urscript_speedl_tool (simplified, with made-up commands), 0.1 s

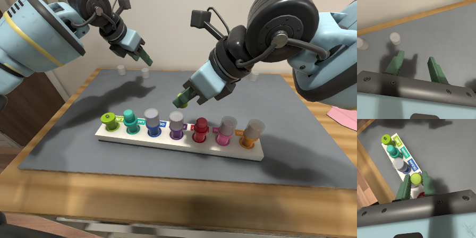R 9 214 274, -54 79 29, 50 3 87, 25. L -127 229 511, 33 81 48, 82 1 -58, 54. Base. Head 10 46. Camera 368, 0 72 69, 100 0 0

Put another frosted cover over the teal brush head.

right: speedl(in_tool([0.158, -0.119, 0.126, 0.16, -0.03, -0.22]), a=5)
right: rq_move(255)
left: speedl(in_tool([0.050, -0.114, 0.129, 0.11, -0.01, -0.24]), a=5)
left: rq_move(129)
set_base([0.000, 0.000, 0.00])
set_head([0.00, 0.00])
